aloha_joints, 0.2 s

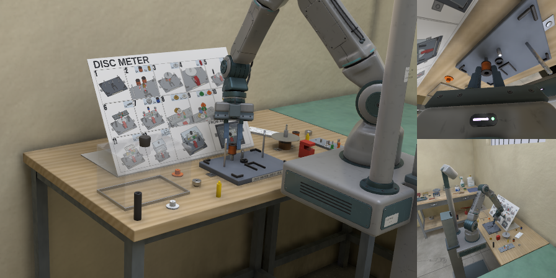R joints -35 34 -22 120 40 50 22, 407 177 61, -29 22 -93, -62 -79 0, 24. Torso joints 557. Base. Camera -852 1321 631, 73 -61 -31, -63 -78 5
[-0.616, 0.591, -0.384, 2.094, 0.690, 0.871, 0.379, 0.22, 0.557, 0.000, 0.000, 0.000]

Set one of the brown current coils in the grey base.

[-0.611, 0.603, -0.378, 2.094, 0.699, 0.861, 0.369, 0.18, 0.557, 0.000, 0.000, 0.000]
